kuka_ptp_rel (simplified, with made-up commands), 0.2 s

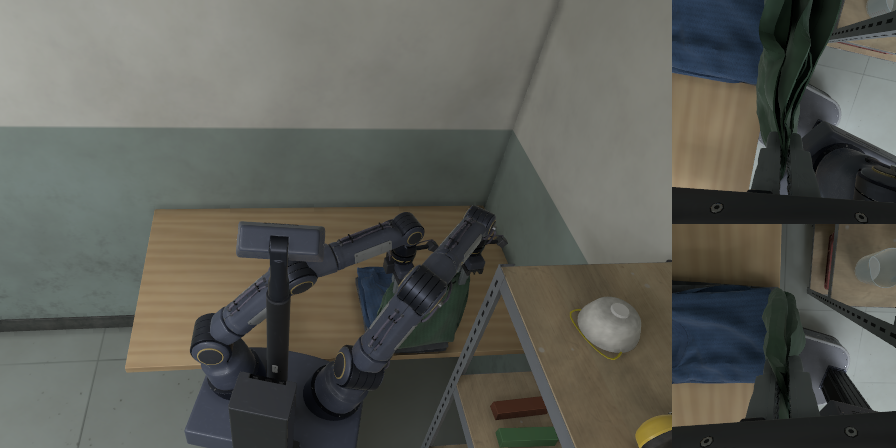R joints -16 6 -42 79 -16 90 -139, 366 -452 389, -4 -2 -100, -92 -39 5, 8. L joints -77 59 -30 44 17 99 170, 288 -268 389, -4 -2 -100, -92 -39 5, 5. Torso joints 554. Base. Camera -748 -176 1603, 71 7 -70, 17 -98 8

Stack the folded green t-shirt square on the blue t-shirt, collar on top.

R: PTP_REL {A1 0.56, A2 1.33, A3 -0.04, A4 0.22, A5 0.76, A6 -1.00, A7 -0.04}
R: GRIP(7.4)
L: PTP_REL {A1 0.68, A2 0.41, A3 0.02, A4 0.64, A5 0.09, A6 -0.59, A7 -0.38}
L: GRIP(0.0)
